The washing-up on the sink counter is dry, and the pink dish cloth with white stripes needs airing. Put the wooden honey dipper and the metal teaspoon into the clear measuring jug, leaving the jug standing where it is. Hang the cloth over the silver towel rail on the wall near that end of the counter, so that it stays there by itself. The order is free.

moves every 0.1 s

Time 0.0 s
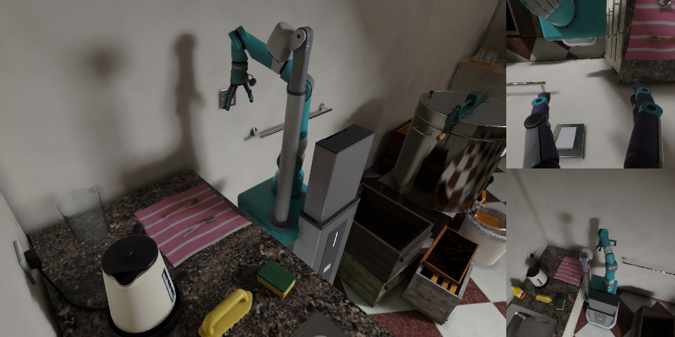C533 R491602519500600500425500434106t500437622i510562623m490562623e545579503

hold
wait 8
R499501499500501500500t500501500i500499500m500499500
R495505494500504500500t500509500i500491500m500491500
R490510487500508500500t500512500i500488500m500488500
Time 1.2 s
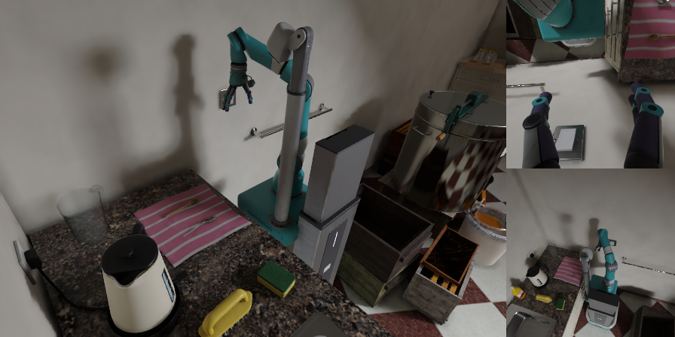C533 R490603518500600500422500437102t500441623i510557624m490557624e545579503

R483517478501513500500t500511500i500489500m500489500
R478523470501518500500t500509499i500490499m500490499
R472528463501522500500t500507499i500490497m500490497
R469532459501525501500t500506499i500489494m500489494
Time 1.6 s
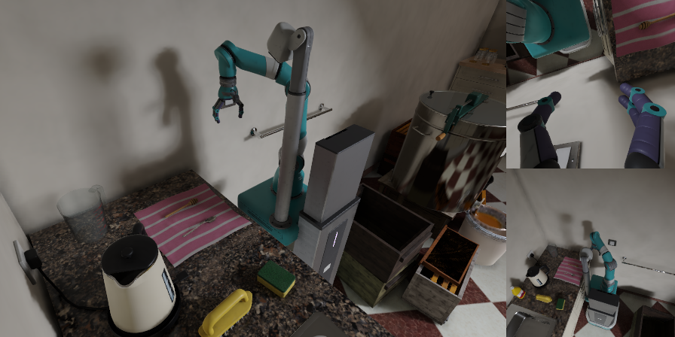C533 R480613505501600502409502460076t500453622i510543622m490543622e542579503

R467534457501526501500t500506499i500487489m500487489
R467534456500527501500t500507496i500488488m500488488
R466534456500527501500t500507493i500489491m500489491
R466534456501527501500t500508490i500490495m500490495
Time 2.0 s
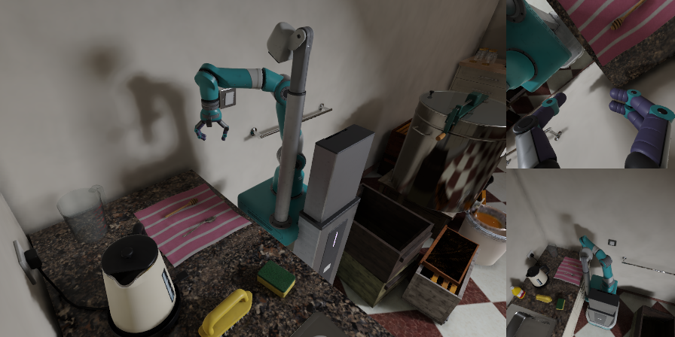C533 R466627487502600504400502496053t500461617i510529610m490529610e531580500

R466533457501527501500t500511489i500490498m500490498
R466533457501527501500t500509492i500495499m500495499
R466534457500526501500t500507496i500495500m500495500
R466534456500526501500t500505499i500496500m500496500
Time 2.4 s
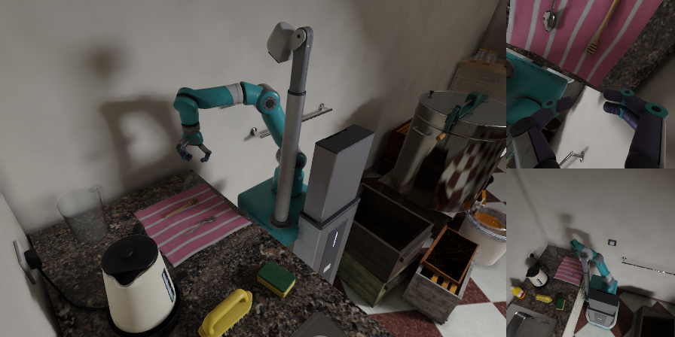C533 R452641470503600505406501533035t500472608i510521609m490521609e514586492

R467534456500527500500t500505500
R467534457501527500500t500506500i500501500m500501500
R468537459501525501500t500507499i500499499m500499499
R470541463501523501500t500503500i500499500m500499500
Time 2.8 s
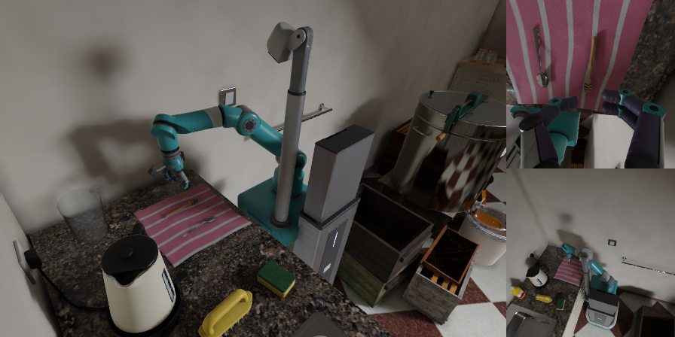C533 R439656452505600505424501565027t500478608i510520609m490520609e497601480

R478545474500517501500t500501499i500497499m500497499
R487546485500510501500t500505498i500494498m500494498
R494537494t500501500i500499500m500499500
R498526498499501501500t500505499i500497499m500497499
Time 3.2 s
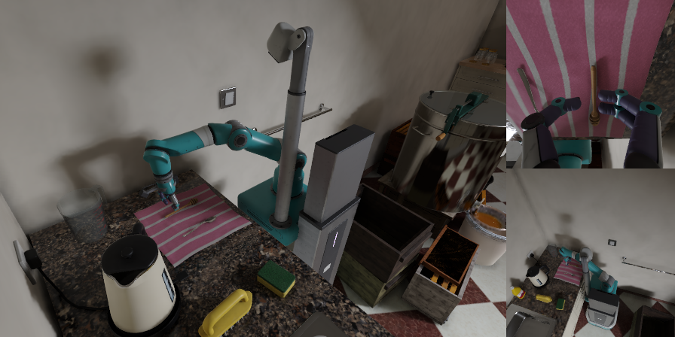C533 R434672447506600505433500574021t500481607i510516608m490516608e490613474

R499514500t500499502i500503502m500503502
Rt500499501i500503501m500503501
R500500501500500500500
hold
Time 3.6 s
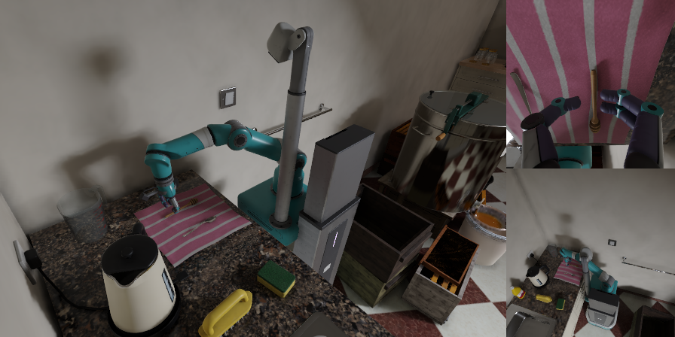C533 R434675447505600505433500574024t500481608i510518609m490518609e490613474

hold
R500500500
R499502500
R498504500
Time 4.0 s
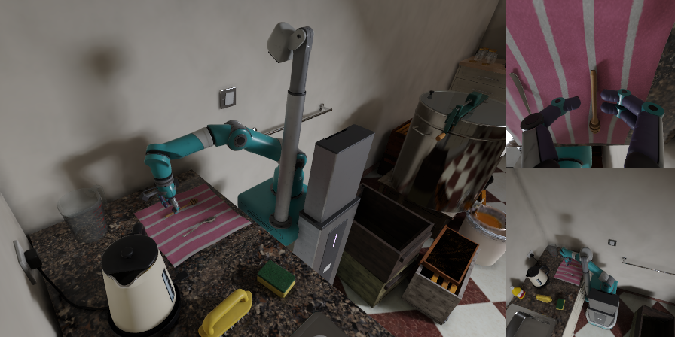C533 R434675447505600505433500574024t500480608i510519609m490519609e489613474

R498506501
R498506501
R499505501
R498505501
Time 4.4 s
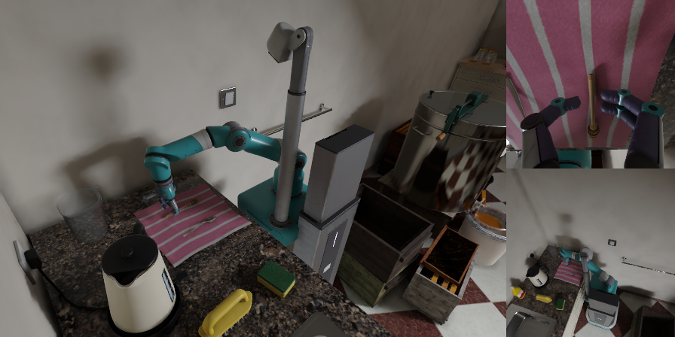C533 R433677447505600505433500574024t500480608i510519609m490519609e489614474

R498505501
R498505500500501500500
R499505500
R500506500
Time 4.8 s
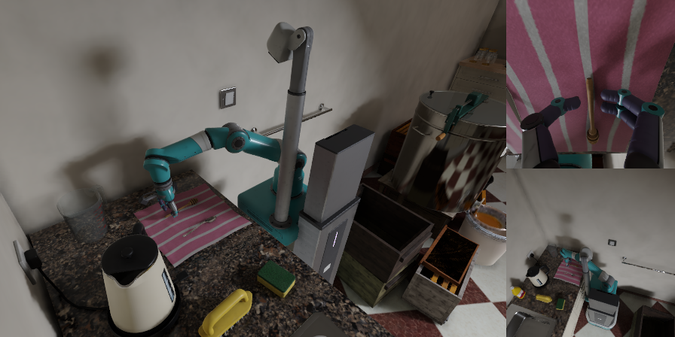C533 R432680447505600505434500575024t500480608i510519609m490519609e488616474

R500506501
R500505500
R500505500
R500505500
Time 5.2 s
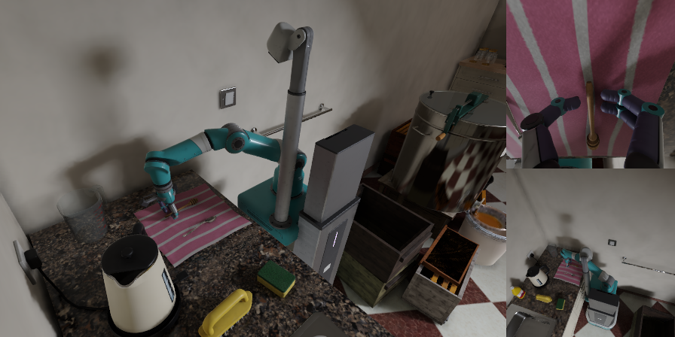C533 R432682447505600505434500575024t500480608i510519609m490519609e488616474

R500505500
R500505500
R501506500
R501506500
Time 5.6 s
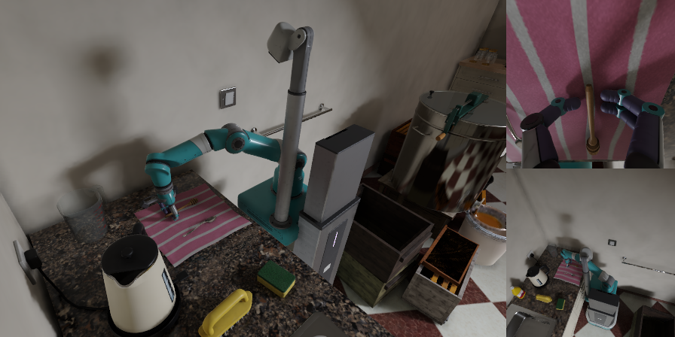C533 R433683447505600504434500575023t500481607i510518608m490519609e488616474

R500500500
Ri500501502
Rt500499501i500501502
hold
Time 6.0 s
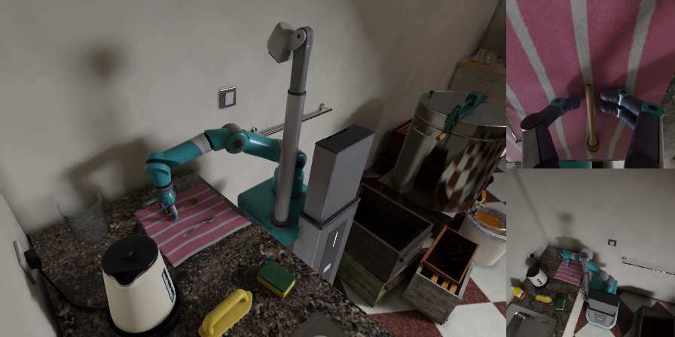C533 R432683447505600505434500575024t500480608i510518608m490519609e488616474

Ri500501502
hold
R500500500
hold
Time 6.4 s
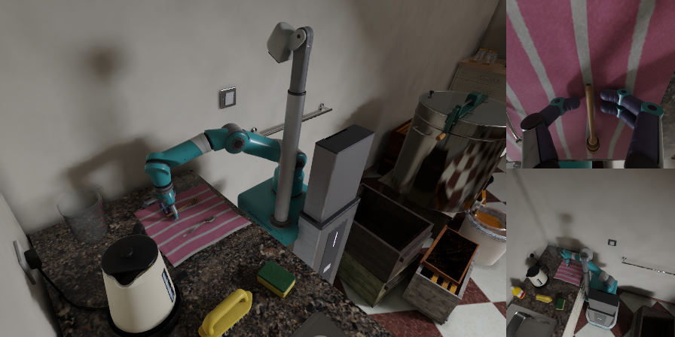C533 R432683447505600505434500575024t500480608i510518609m490519609e488616474

R500499500
hold
hold
Rt500501500i500499501
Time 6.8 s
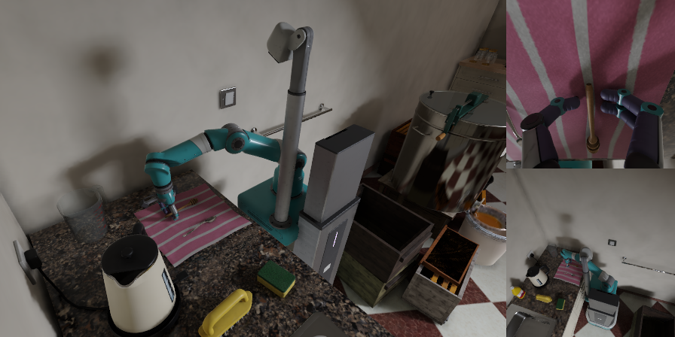C533 R432683447505600505434500575025t500480608i510519610m490519609e488616474

Rt500505500i500494500m500495501
Rm500495500
Rt500505500i500494499m500495500
Rt500503500i500494499m500495500
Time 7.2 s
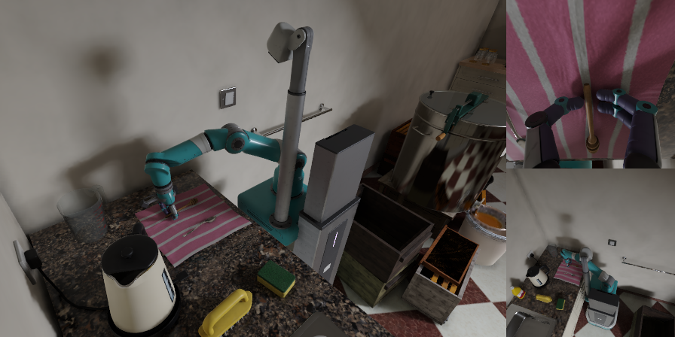C533 R432683447505600505434500575015t500485608i510513610m490514609e488616474

Rt500502500i500494499m500495500
Rt500503500i500495500m500495500
Rt500503500i500495500m500495500
Rt500504500i500495500m500495500
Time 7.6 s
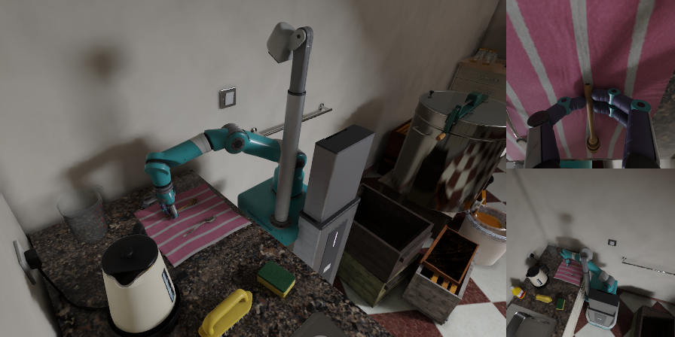C533 R432683447505600505434500575007t500488609i510508609m490509609e488616474

Rt500500499i500499500m500495500
Rm500497500
Rt500503497i500497498m500497498
Rt500507497i500494497m500496497
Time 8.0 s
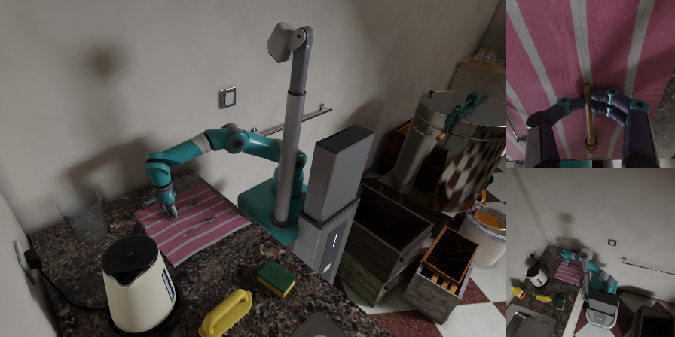C533 R432683447505600505434500575005t500487608i510507609m490506609e488616474

Rt500509496i500493496m500495496
hold
Rm500495497
hold
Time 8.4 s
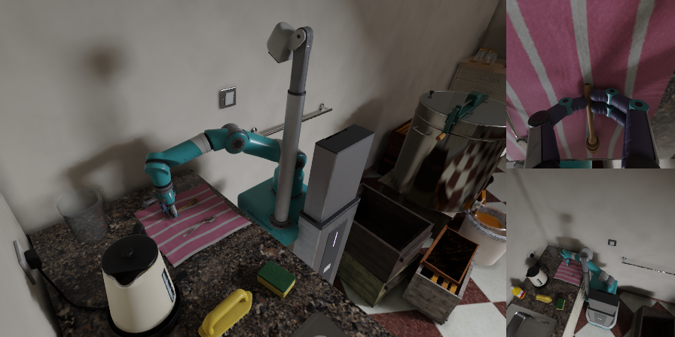C533 R432683447505600505434500575003t500489608i510506609m490506609e488616474

hold
R500489500498500502500
R499477499496500505500
R497463498493500509500
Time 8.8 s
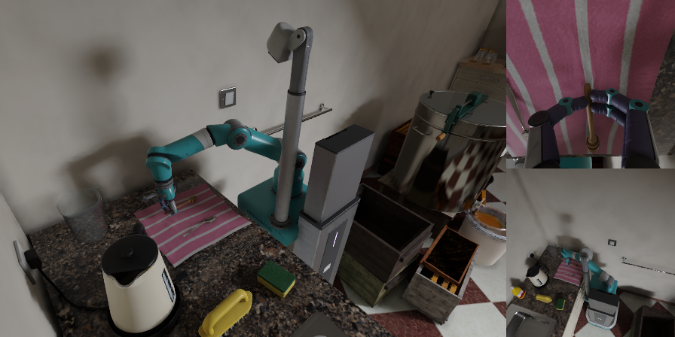C533 R432677447501600501434500575003t500489608i510506609m490506609e489613475

R495454497490500511500
R491445496488501514500
R486441494487502516500
R480441492486504518500
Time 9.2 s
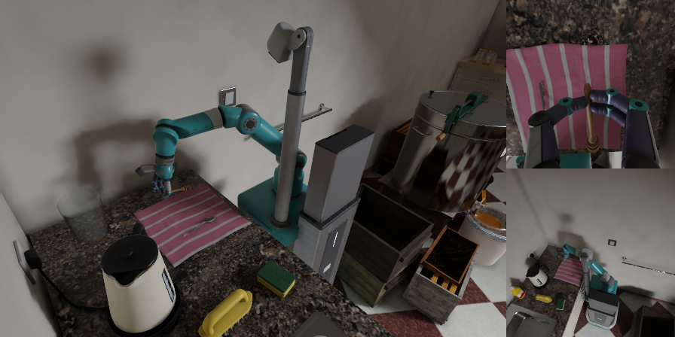C533 R427654444479597484435499576003t500489608i510506609m490506609e497601480

R474444491485506520500
R468448490485508522500
R464450489485509522500
R462452488485509522500
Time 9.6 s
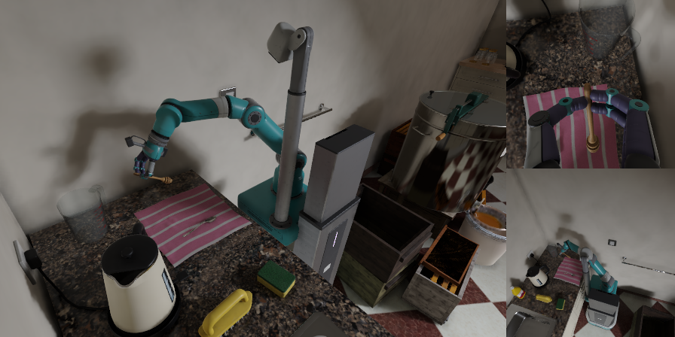C533 R413632440450581470445497584003t500489608i510506609m490506609e501596483

R460454487485509523500
R457459485484508525500
R454465482483508527500
R451475480484506528500
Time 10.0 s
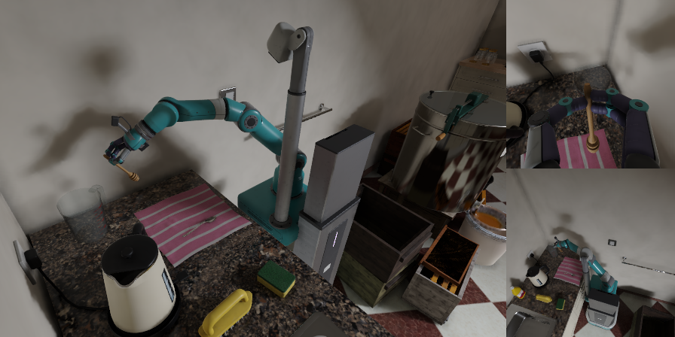C533 R395615434422551463456499590003t500489608i510506609m490506609e498599482

R451485479485504527500
R455496480487502525500
R461502482489501521500
R472504486492500516500
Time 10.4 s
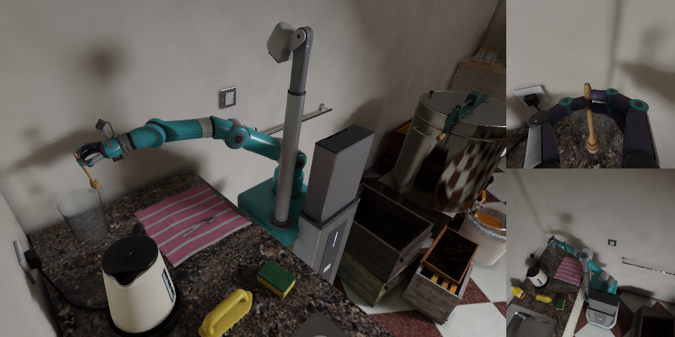C533 R377612426410517459459500591003t500489608i510506609m490506609e488613477

R481505490495500511500
R490503495497500506500
R496502498499500503500
hold
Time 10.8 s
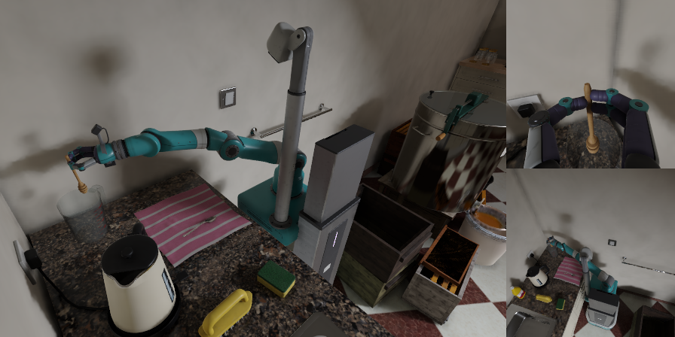C533 R373613425409509459459500591003t500489608i510506609m490506609e483624474

hold
R499513500501500498500
R497526499502500496500
R496539499502500494500
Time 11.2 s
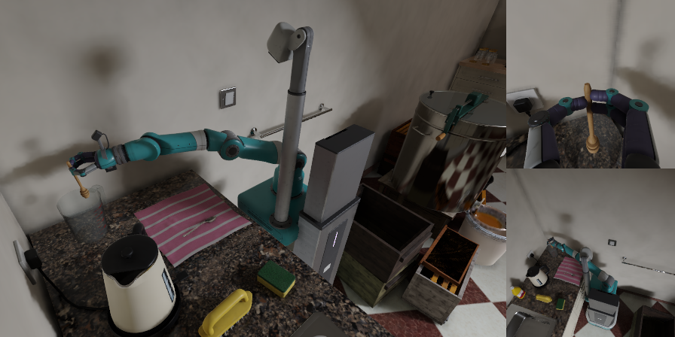C533 R373620424410512459459500591003t500489608i510506609m490506609e483623475

R495546498503500493500
R495544499503500493500
R496538499503500494500
R497530499502500496500
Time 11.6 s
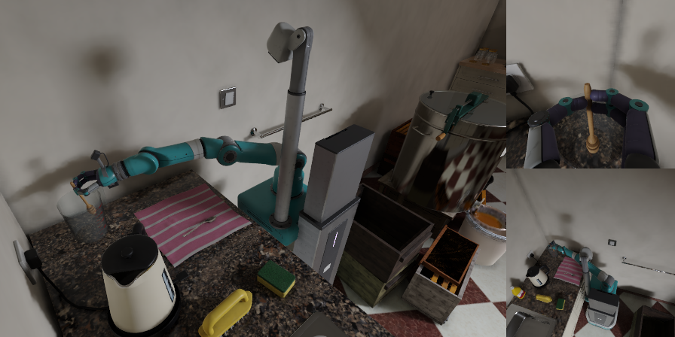C533 R371637424411522460459500591003t500489608i510506609m490506609e481629474

R498522499501500497500
R499512500501500498500
hold
hold
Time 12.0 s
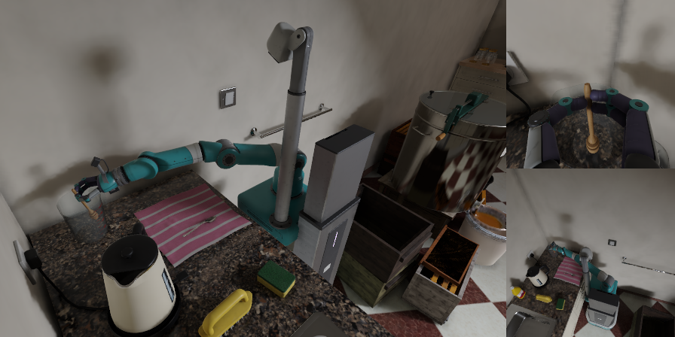C533 R370642424412524460459500591003t500489608i510506609m490506609e480632473

R501500500
hold
hold
hold
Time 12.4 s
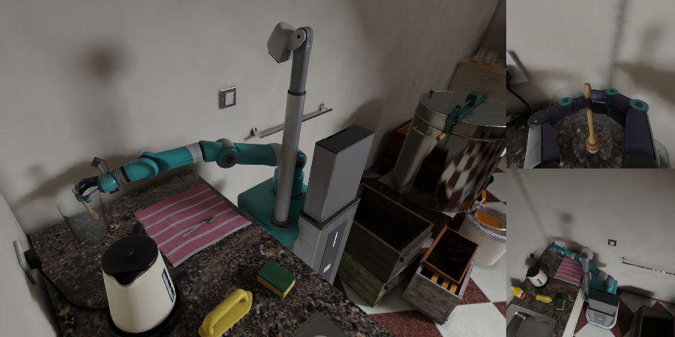C533 R371642424412524460459500591003t500489608i510506609m490506609e481631473

hold
Rt500504498i500497499m500497499
Rt500499500i500499500m500499500
Rt500498500i500501500m500501500
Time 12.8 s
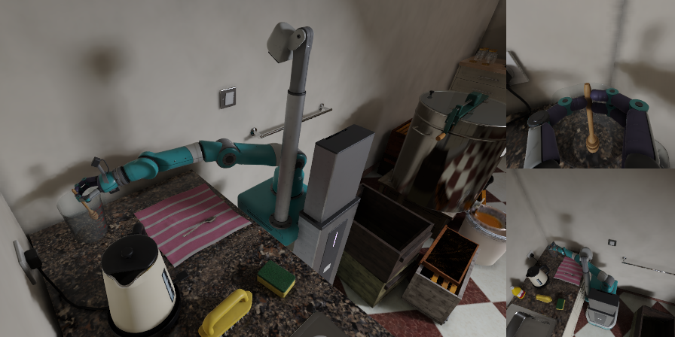C533 R371642424412524460459500591004t500488608i510506610m490506609e481631473

Rt500497500i500503500m500503500
Rt500497499i500504499m500504499
Rt500495500i500508499m500508499
Rt500497500i500507500m500507500
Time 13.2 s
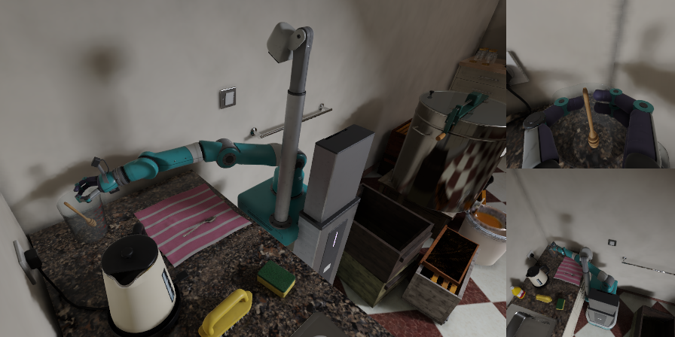C533 R371642424412524460459500591014t500484608i510511609m490512608e481631473

Rt500499500
hold
hold
hold
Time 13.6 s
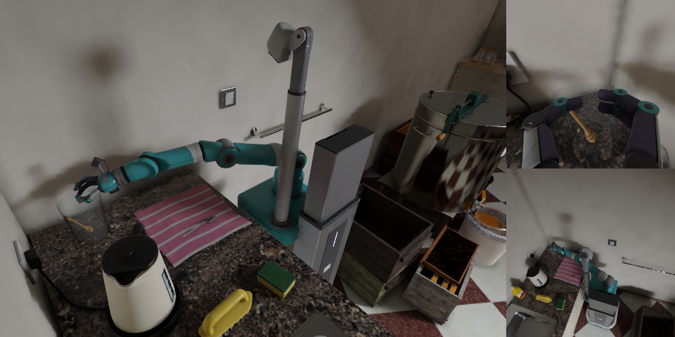C533 R371642424412524460459500591017t500484608i510515609m490515609e481631473

hold
R505490503499501497500
R512481506499501493500
R523477511503501487500
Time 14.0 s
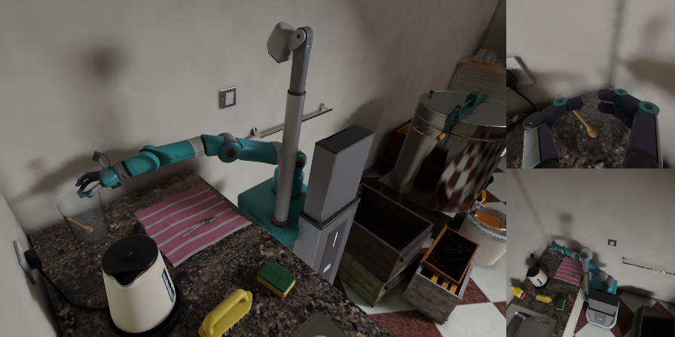C533 R374637425413530461460503591017t500484608i510515609m490515609e482626474

R532481515508500481500
R541487518513499475500
R547493519516498472500
R554501515518496471500
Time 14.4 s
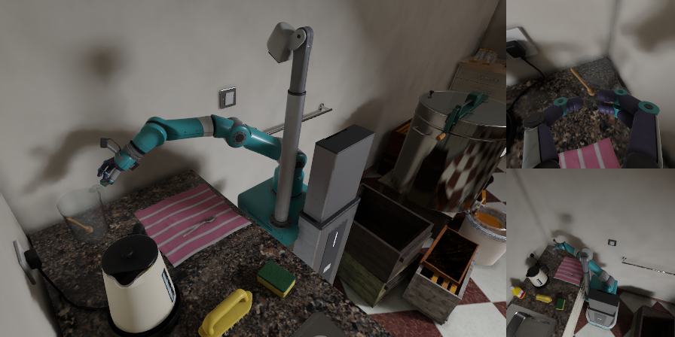C533 R391633432430563468459501591017t500484608i510515609m490515609e489612477

R559509510518494472500
R562517504518493473500
R562523500517492475500
R562526497516492476500
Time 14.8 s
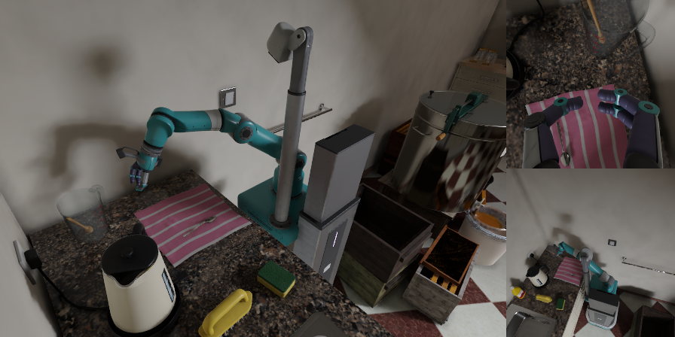C533 R416641433460590481449496586017t500484608i510515609m490515609e494607475

R562527497516492476500
R561527497516491476500
R560527496516491476500
R560530496516492477500
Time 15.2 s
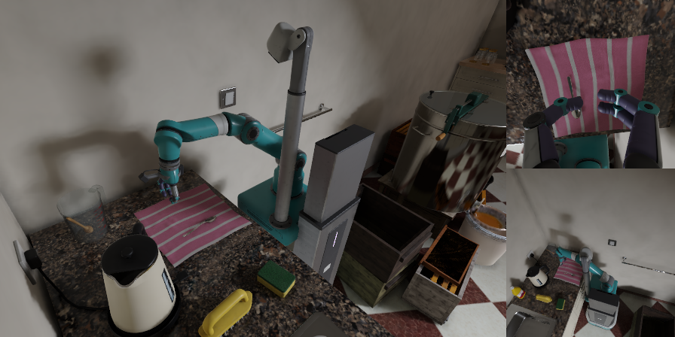C533 R442652431493600498438497579017t500484608i510515609m490515609e498605471

R556533497515493479500
R542541498511494484500
R526546499507496489500
R512541499503498494500
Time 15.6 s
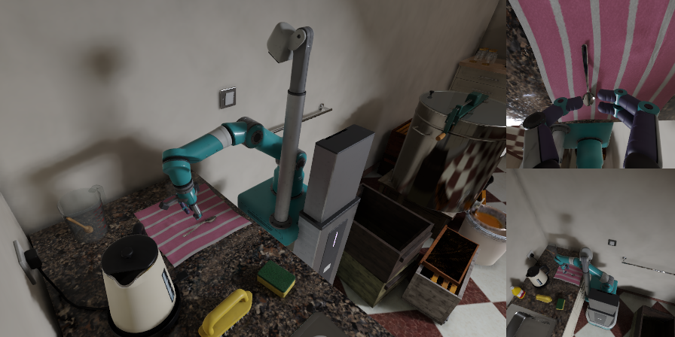C533 R457668431513598512433499574017t500484608i510515609m490515609e501606466

R505530500
R501515500
R500505500
hold
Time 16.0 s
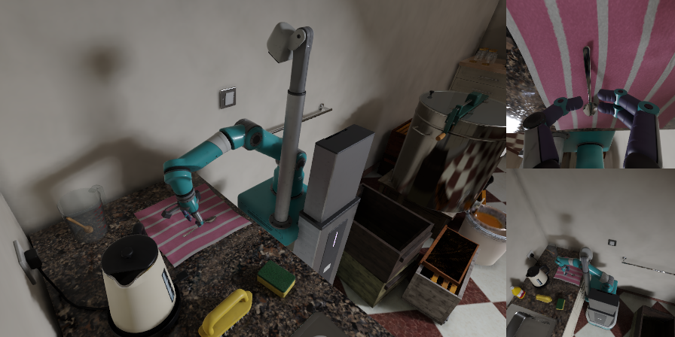C533 R458674431513598512432500574017t500484608i510515609m490515609e500607465

hold
R501505500
R501511500
R501515500
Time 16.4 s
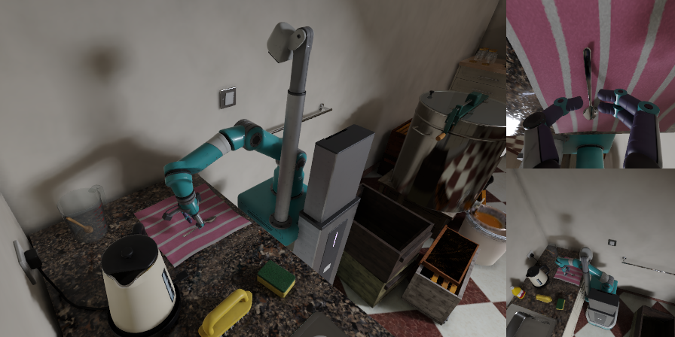C533 R458677431513598512432500574017t500484608i510515609m490515609e500608465

R501515500
R501513500
R500511500
hold
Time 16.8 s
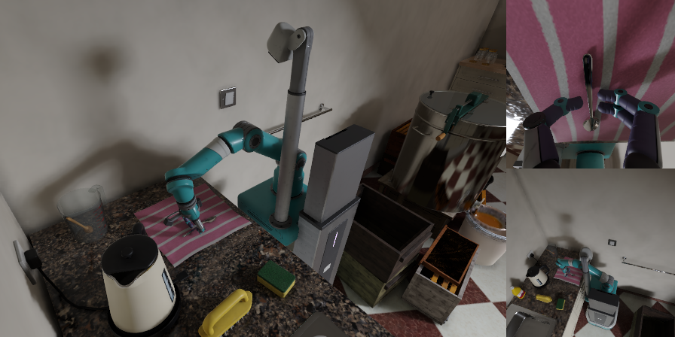C533 R458682430513598512432500574017t500484608i510515609m490515609e499609464

R500503500
R500500500
hold
Rt500505500i500496500m500496500
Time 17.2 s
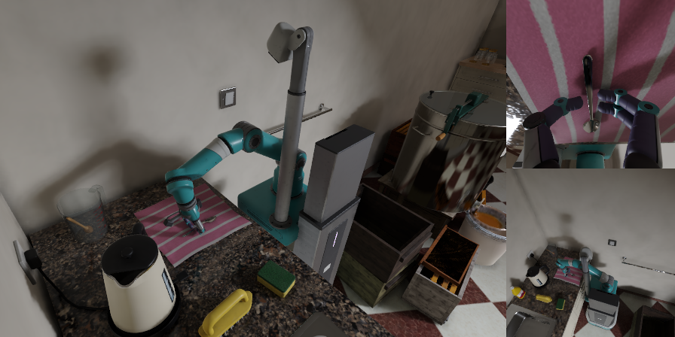C533 R458682430513598512432500574017t500484608i510515609m490515609e499609464

Rt500506500i500495500m500495500
Ri500495500
Rt500504500i500495500m500495500
Ri500495500m500495500
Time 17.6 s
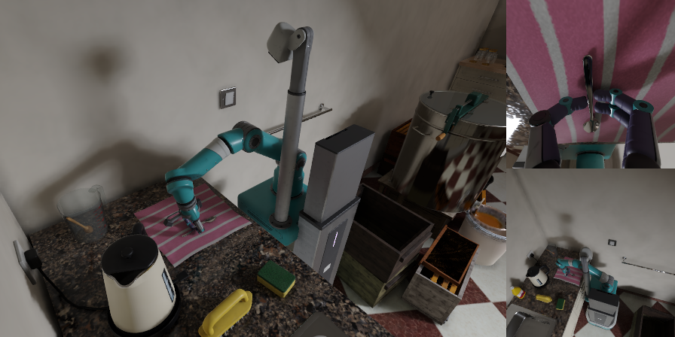C533 R458682430513598512432500574006t500490608i510510609m490510609e499609464

Rt500503500i500495500m500495500
Rt500501500i500495500m500495500
Rt500499500i500499500m500499500
Rt500501498i500498498m500499499
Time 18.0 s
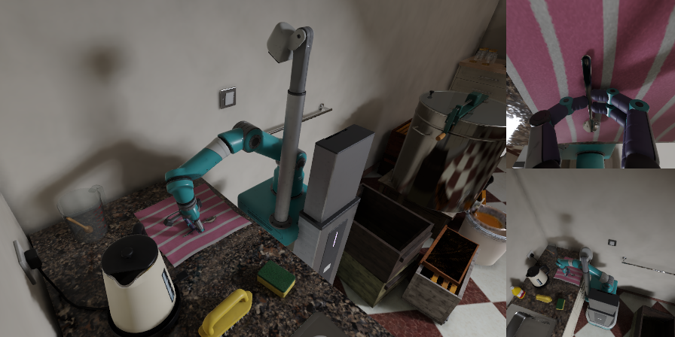C533 R458682430513598512432500574003t500489609i510507610m490507610e499609464

Rt500503497m500499498
hold
Rt500504499i500497499m500498499
hold
